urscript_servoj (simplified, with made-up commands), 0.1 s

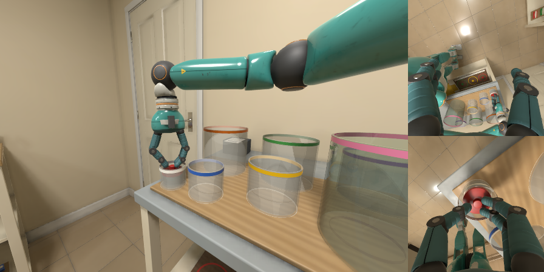R joints 87 50 -68 79 -91 92 -33, 544 -190 940, -3 -1 -100, -18 -98 1, 15, tips 0 -17 145, 12 18 146, -12 14 147. L joints 134 79 -83 94 -55 113 44, 388 268 1271, 0 0 -100, 100 -8 0, 126, tips 0 75 145, 12 -74 147, -12 -74 147. Torso joints 474. Base. Head -35 10. Camera 184 -53 1083, 81 -56 -18, -57 -82 0
right: servoj([1.5226, 0.8787, -1.1821, 1.3789, -1.5890, 1.6009, -0.5759])
right: rq_move(224)
right: set_thumb([0.000, -0.017, 0.145])
right: set_index([0.012, 0.018, 0.146])
right: set_middle([-0.012, 0.014, 0.147])
left: servoj([2.3388, 1.3842, -1.4425, 1.6344, -0.9652, 1.9691, 0.7762])
left: rq_move(0)
left: set_thumb([0.000, 0.075, 0.145])
left: set_index([0.012, -0.074, 0.147])
left: set_middle([-0.012, -0.074, 0.147])
set_torso([0.474])
set_base([0.000, 0.000, 0.0000])
set_head([-0.6112, 0.1762])

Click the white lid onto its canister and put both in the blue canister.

right: servoj([1.5564, 0.8895, -1.1675, 1.3793, -1.5661, 1.6391, -0.5749])
right: rq_move(223)
right: set_thumb([0.000, -0.016, 0.145])
right: set_index([0.012, 0.016, 0.146])
right: set_middle([-0.012, 0.016, 0.147])
